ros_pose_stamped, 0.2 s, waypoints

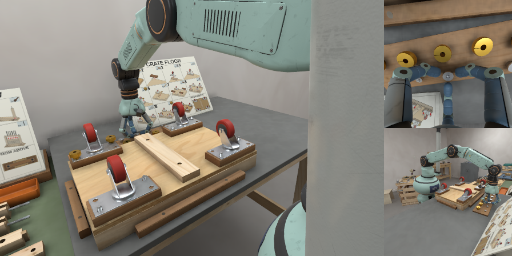R 665 31 18, 0 0 -100, 57 82 0, 31, tips 0 -24 133, 20 12 133, -20 12 132. Base. Camera -81 286 352, 76 -53 -39, -59 -81 -5
pose: {position: {x: 0.6648, y: 0.0312, z: 0.0175}, orientation: {x: -0.301, y: -0.954, z: -0.001, w: 0.002}}
gripper: {position: 0.0309}
thumb: {thumb_x: 0.0000, thumb_y: -0.0237, thumb_z: 0.1325}
index: {index_x: 0.0200, index_y: 0.0116, index_z: 0.1325}
middle: {middle_x: -0.0203, middle_y: 0.0119, middle_z: 0.1324}
base: {forward: 0.0000, left: 0.0000, turn_left: 0.000}

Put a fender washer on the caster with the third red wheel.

pose: {position: {x: 0.6656, y: 0.0318, z: 0.0180}, orientation: {x: -0.301, y: -0.954, z: -0.001, w: 0.001}}
thumb: {thumb_x: 0.0000, thumb_y: -0.0228, thumb_z: 0.1325}
index: {index_x: 0.0206, index_y: 0.0112, index_z: 0.1325}
middle: {middle_x: -0.0197, middle_y: 0.0123, middle_z: 0.1319}
base: {forward: -0.0001, left: -0.0001, turn_left: 0.000}
